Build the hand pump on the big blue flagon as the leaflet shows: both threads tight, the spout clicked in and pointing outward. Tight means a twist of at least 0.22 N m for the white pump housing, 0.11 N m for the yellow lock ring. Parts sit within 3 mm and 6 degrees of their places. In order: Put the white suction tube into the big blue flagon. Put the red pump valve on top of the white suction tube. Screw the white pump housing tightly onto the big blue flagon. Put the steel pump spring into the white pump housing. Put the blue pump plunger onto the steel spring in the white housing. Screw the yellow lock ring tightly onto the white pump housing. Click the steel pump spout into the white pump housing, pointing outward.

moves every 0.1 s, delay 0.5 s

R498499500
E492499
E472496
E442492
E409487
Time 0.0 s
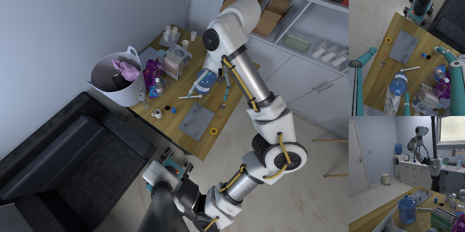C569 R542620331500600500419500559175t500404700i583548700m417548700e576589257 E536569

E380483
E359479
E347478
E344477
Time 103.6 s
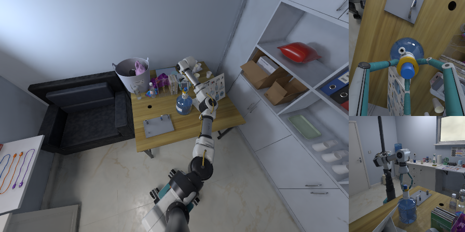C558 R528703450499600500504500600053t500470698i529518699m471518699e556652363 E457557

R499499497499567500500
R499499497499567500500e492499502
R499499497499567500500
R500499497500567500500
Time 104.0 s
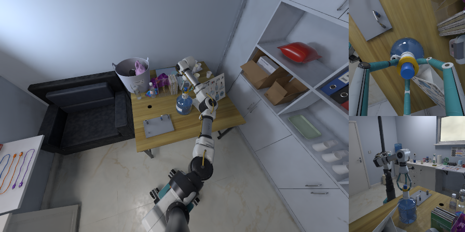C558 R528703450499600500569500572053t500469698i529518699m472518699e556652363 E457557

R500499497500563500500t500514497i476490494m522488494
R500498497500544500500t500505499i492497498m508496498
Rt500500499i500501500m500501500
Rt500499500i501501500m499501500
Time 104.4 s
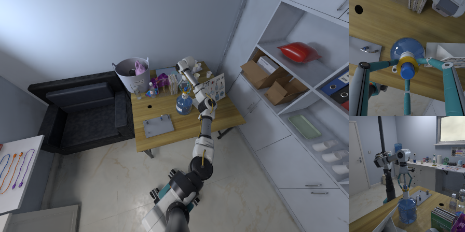C558 R528703450499600500599501488053t500469699i530517699m472518699e555652363 E457557

R500498497500498501500t500499500i501501500m498501500
R500498497500478501500t500499500i501501500m498501500
R500498496500456500500t500495500i503503500m496502500
R499498496501440500500t500493500e498496501
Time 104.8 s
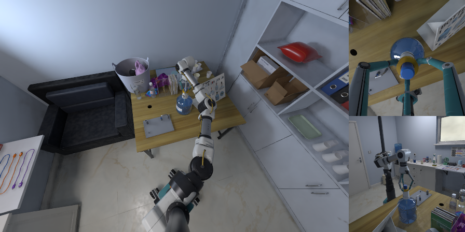C558 R528703450500600500576500435055t500468699i531517699m472518699e554653363 E457557

R500499496501435500500t500495501i502501501m497501501e499497500
R501498496501434500500m498500501e499496501
R501499496500434500500e496498500
R500498497500434500500e494496501
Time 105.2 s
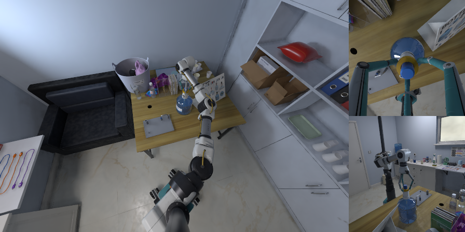C558 R528703450499600500584501446059t500465699i533519699m470519699e554653363 E457557

R500498497500434500500
R501498497500433500500
R501499497501433500500
R501499497501433500500
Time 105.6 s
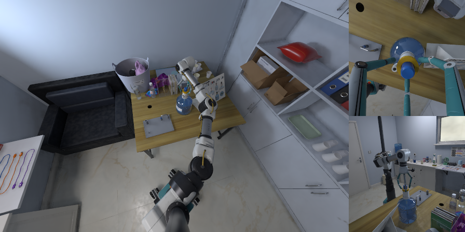C558 R528703450499600500595500532068t500459700i535520700m465521700e556652363 E457557

R501499497500434500500
R501498498500434500500
R501498498500434500500e492497502
R501498498501434500500
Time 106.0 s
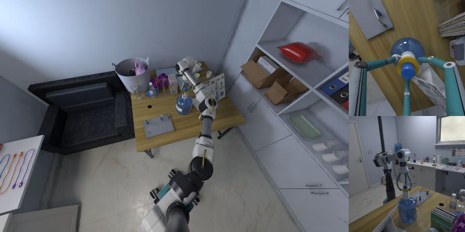C558 R528703450499600500551501586068t500459700i535520700m465521700e556652363 E457557

R501498498501434500500
R500498498501433500500e494497502
R499499499500433500500
R499498499500434500500
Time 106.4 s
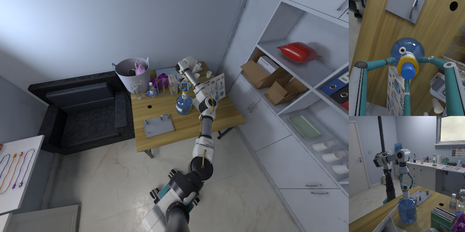C558 R528703450499600500462500592068t500459700i535520700m465521700e556652363 E457557

R500499498500434500500
R499499498501434500500e495497501
R499499498501433500500
R499498498501433500500
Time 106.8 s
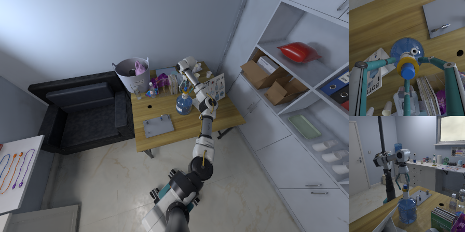C558 R528703450499600500406499535068t500459700i535520700m465521700e556651363 E457557

R499498498501434500500
R498498497501434500500
R499498497501434500500
R499498497501433500500e496497501
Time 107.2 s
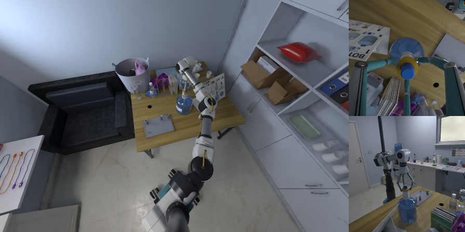C558 R528703451499600500410499456068t500459700i535520700m465521700e555650363 E457557

R499499497501437500500t500503500i497498500m502498500
R499498497501456500500t500509500i492496500m507495500
R499498497500478500500t500502499i497498499m503498499
Rt500510498i488493497m512493497
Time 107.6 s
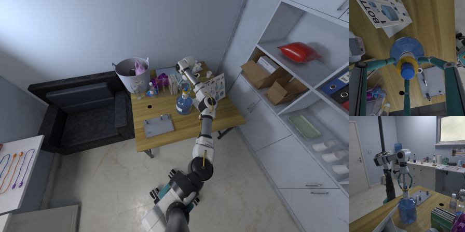C558 R528703451499600500471500404068t500459700i535520700m465521700e555650363 E457557

Rt500516496i479487494m521488494
Rt500522494i471483491m528484491
Rt500520495
Ri472483491
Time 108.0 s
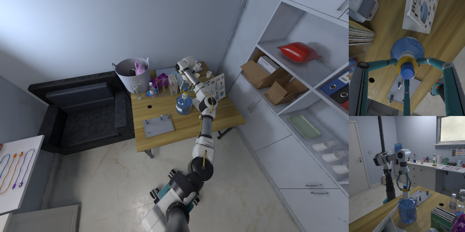C558 R528703451499600500529500404058t500465699i531518700m469517700e555649363 E457557

hold
hold
R500497496
R500496495
hold
Rm527486492
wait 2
